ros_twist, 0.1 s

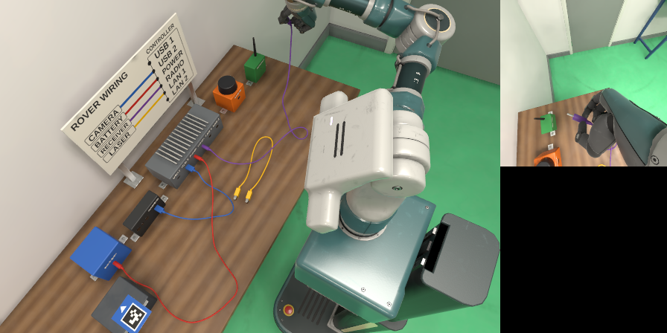R 463 -519 1141, 58 4 -82, -53 -74 -41, 1, tips 18 35 106, 19 56 108, 7 45 63, -10 43 56, -22 42 51. Base. Camera 68 212 1804, 32 -35 -88, -85 -52 -11

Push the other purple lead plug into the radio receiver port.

twist: {linear: {x: 0.000, y: 0.000, z: 0.000}, angular: {x: 0.00, y: 0.00, z: 0.00}}
gripper: {position: 0.000}
thumb: {thumb_x: 0.000, thumb_y: 0.000, thumb_z: 0.000}
index: {index_x: 0.000, index_y: 0.000, index_z: 0.000}
middle: {middle_x: 0.000, middle_y: 0.000, middle_z: 0.000}
ring: {ring_x: 0.000, ring_y: 0.000, ring_z: 0.000}
little: {little_x: 0.000, little_y: 0.000, little_z: 0.000}
cmd_vel: {linear: {x: 0.002, y: -0.175}, angular: {z: 0.00}}
